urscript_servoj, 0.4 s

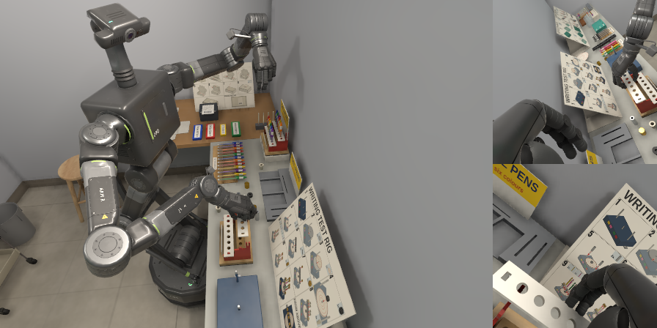R joints 63 55 -87 125 33 -60 60, 409 -151 158, 3 1 -100, 93 36 3, 32, tips 15 23 124, 24 70 125, 6 69 126, -10 43 56, -22 42 51. L joints 85 58 -45 106 108 -91 -7, 397 219 488, 0 -5 -100, -48 88 -4, 13, tips 15 -33 125, 23 -61 126, 6 -61 125, -10 -40 66, -21 -39 60. Torso joints 384. Base. Camera 599 -689 928, -21 71 -67, 97 25 -4
servoj([1.0961, 0.9666, -1.5121, 2.1751, 0.5758, -1.0449, 1.0533]) # right
rq_move(171) # right
set_thumb([0.015, 0.023, 0.124]) # right
set_index([0.024, 0.070, 0.125]) # right
set_middle([0.006, 0.069, 0.126]) # right
set_ring([-0.010, 0.043, 0.056]) # right
set_little([-0.022, 0.042, 0.051]) # right
servoj([1.4748, 1.0036, -0.7768, 1.8458, 1.8797, -1.5929, -0.1301]) # left
rq_move(220) # left
set_thumb([0.015, -0.033, 0.125]) # left
set_index([0.023, -0.061, 0.126]) # left
set_middle([0.006, -0.061, 0.125]) # left
set_ring([-0.010, -0.040, 0.066]) # left
set_little([-0.021, -0.039, 0.060]) # left
set_torso([0.384])
set_base([0.000, 0.000, 0.0000])

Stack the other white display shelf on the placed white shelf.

servoj([1.0088, 1.0238, -1.5318, 2.1363, 0.4931, -0.9347, 1.0460]) # right
rq_move(209) # right
set_thumb([0.016, 0.035, 0.122]) # right
set_index([0.023, 0.065, 0.124]) # right
set_middle([0.006, 0.064, 0.124]) # right
set_ring([-0.010, 0.042, 0.056]) # right
rq_move(219) # left
set_middle([0.006, -0.062, 0.125]) # left
set_ring([-0.010, -0.041, 0.066]) # left
set_base([0.000, 0.000, -0.0001])
